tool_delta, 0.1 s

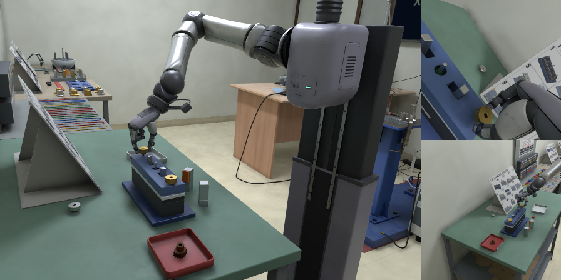R -170 322 885, 0 100 0, -81 0 -59, 13, tips 13 21 104, 13 54 106, 6 38 53, -8 36 47. Base. Camera 436, 2 31 95, 100 -5 0

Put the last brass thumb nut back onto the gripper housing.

R500500506500500500487t501515496i502486496m500500500r500500500 B500500500
